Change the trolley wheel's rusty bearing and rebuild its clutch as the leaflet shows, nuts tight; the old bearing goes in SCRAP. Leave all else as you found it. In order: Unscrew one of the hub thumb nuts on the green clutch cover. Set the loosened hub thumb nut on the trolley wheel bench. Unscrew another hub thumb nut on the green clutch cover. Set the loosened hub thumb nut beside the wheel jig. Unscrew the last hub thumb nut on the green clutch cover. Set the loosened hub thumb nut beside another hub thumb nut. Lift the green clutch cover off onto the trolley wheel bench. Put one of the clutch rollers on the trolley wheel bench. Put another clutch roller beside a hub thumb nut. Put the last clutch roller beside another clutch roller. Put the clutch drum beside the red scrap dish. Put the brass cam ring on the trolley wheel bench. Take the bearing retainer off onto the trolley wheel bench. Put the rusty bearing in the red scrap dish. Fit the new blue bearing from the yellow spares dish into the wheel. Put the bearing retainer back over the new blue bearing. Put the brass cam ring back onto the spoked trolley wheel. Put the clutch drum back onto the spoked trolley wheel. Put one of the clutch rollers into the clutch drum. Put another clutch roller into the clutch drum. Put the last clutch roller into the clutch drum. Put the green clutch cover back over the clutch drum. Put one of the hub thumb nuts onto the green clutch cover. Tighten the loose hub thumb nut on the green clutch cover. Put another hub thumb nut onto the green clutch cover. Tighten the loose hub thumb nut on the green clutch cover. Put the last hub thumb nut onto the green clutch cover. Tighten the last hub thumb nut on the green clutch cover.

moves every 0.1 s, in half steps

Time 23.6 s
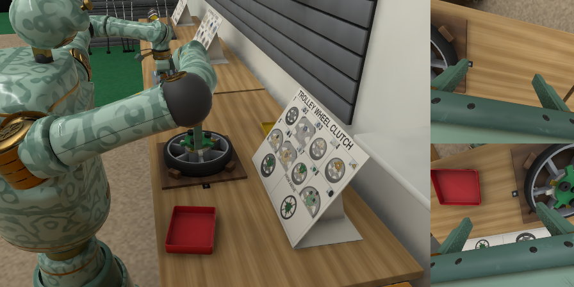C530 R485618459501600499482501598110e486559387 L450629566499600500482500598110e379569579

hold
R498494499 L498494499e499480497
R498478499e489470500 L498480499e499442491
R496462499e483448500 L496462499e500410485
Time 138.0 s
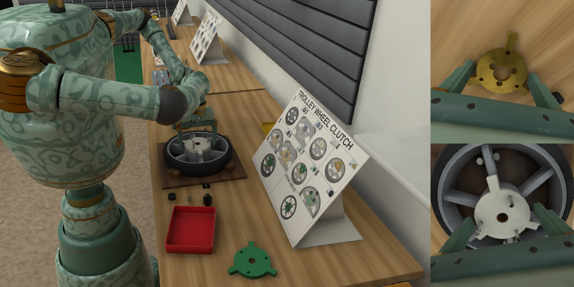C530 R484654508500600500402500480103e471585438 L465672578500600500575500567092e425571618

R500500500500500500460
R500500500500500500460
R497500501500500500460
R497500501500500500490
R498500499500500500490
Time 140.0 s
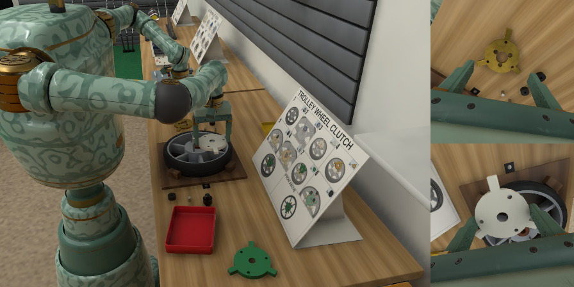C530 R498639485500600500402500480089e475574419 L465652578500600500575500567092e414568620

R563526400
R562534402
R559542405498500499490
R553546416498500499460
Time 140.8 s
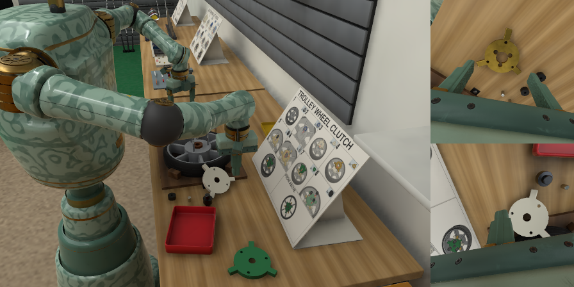C530 R514650461500600500402500480000e472578403 L465652578500600500575500567092e414568620

R500500500
hold
R498500499500500500540
R492502503511488504540
R486508507524474510540
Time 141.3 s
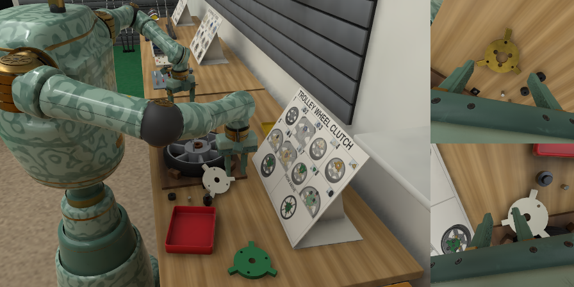C530 R513650461499600503403500477040e471579402 L465652578500600500575500567092e414568620

R481510510532468513540
R479510509532468511540
R479510509532466511523
R477510508533466513500
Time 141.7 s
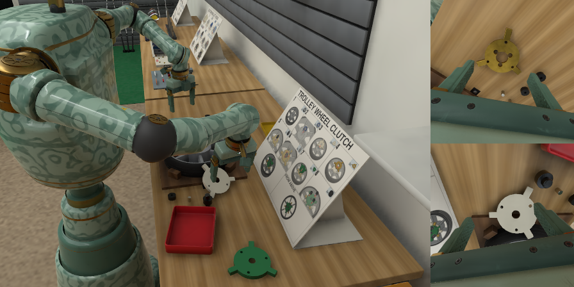C530 R509652463487596524412500453103e468585397 L465652578500600500575500567092e414568620

R477508508533468513500
R478508506533466513500
R478508506532466513500
R478508506532468513500
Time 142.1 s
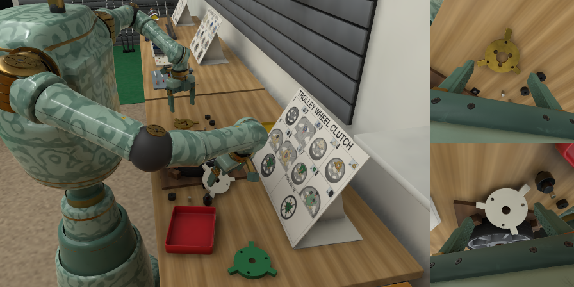C530 R505654465469586541426506433103e467590397 L465652578500600500575500567092e414568620

R485504505522478509500
hold
hold
R492518510498498499500
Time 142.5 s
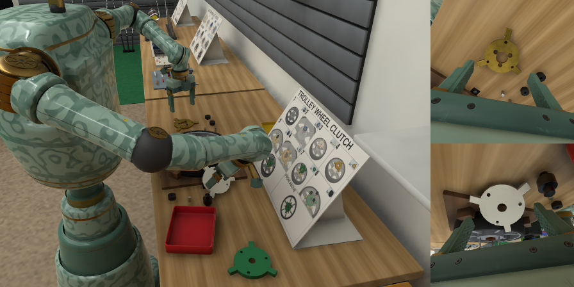C530 R503655465462580546432510427103e467592399 L465652578500600500575500567092e414568620

R484532518496496500500
R484530518496498500500
R491518512
R493514508
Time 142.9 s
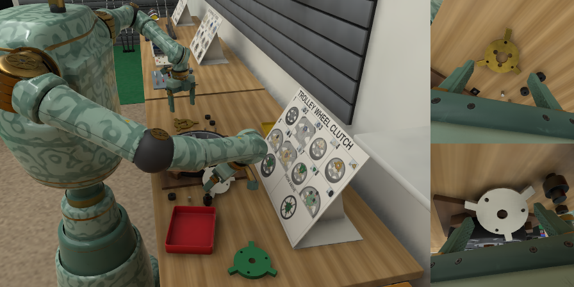C530 R501661469461581544434508426103e467594402 L465652578500600500575500567092e414568620

R493512506
R494508504
hold
hold
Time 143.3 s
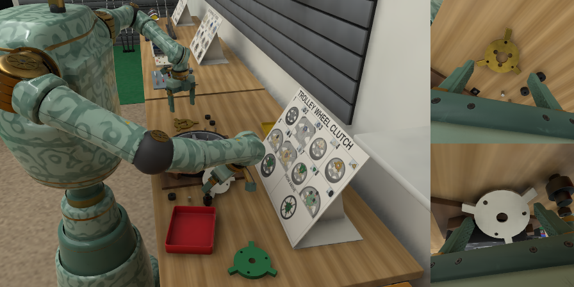C530 R500663470461581544433508426103e466596403 L465652578500600500575500567092e414568620

R500498500
R500498500500500500460
R500498500500500500460
R500500500500500500460
R500500500500500500490
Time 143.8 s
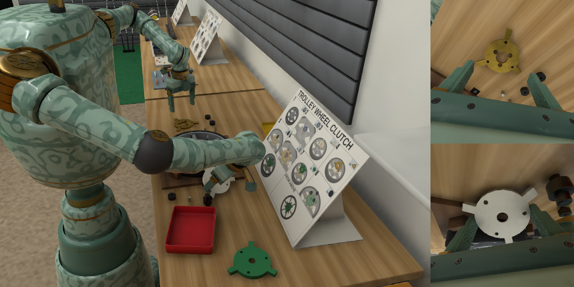C530 R500662470461581544433508426089e466596403 L465652578500600500575500567092e414568620

R498500499500500500490
R498500499500500500490
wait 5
R500492500
R503484499
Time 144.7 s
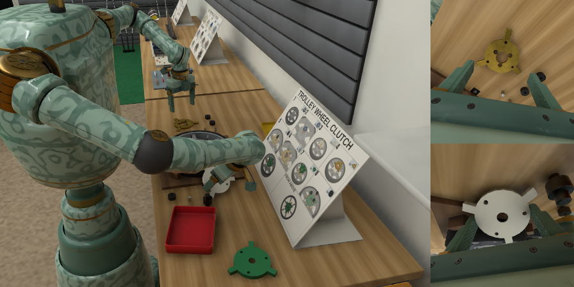C530 R500662470461581544433508426089e466595403 L465652578500600500575500567092e414568620

R503480497
R506482496498500499500
R515484489490500492500
R525488480481500484500
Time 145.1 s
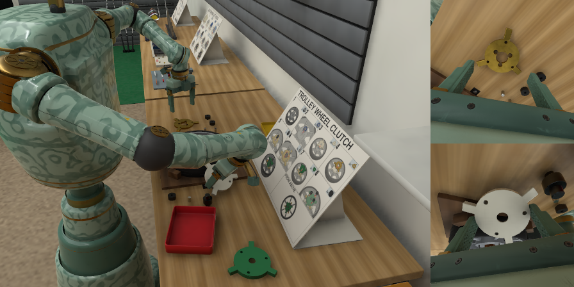C530 R502659468463583541434507426089e467592402 L465652578500600500575500567092e414568620

R529488475477500478500
R529490475475502477500
R531488476475502477500
R531488476475500477500
